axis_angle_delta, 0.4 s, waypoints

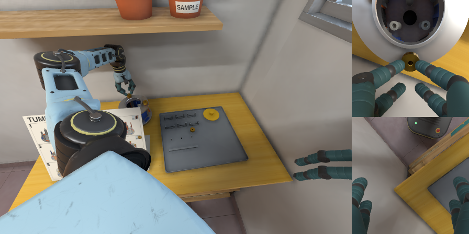R 401 -99 1161, 0 0 -100, -29 96 0, 112, tips 19 -66 131, 19 66 131, -19 66 131, -19 -66 131. L 296 713 956, 0 0 -100, -98 19 0, 13, tips 19 14 131, 19 -15 132, -19 -14 131, -19 15 131. Base. Head 49 50. Camera 102 60 1467, 42 49 -77, 76 -65 0

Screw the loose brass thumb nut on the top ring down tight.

right position: 0.1 0.1 0.0; rotation: -0.13 0.43 -0.89 0.5; index: 0.0 0.0 0.0; middle: 0.0 0.0 0.0
left position: 1.5 -1.3 -0.6; rotation: 0.00 0.00 -1.00 59.0; gripper: 1.3; thumb: 0.0 0.1 0.0; index: 0.0 0.1 -0.1; middle: 0.0 0.0 0.0; ring: 0.0 0.0 0.0
base: 0.0 0.0 -0.1
head: -0.1 0.0
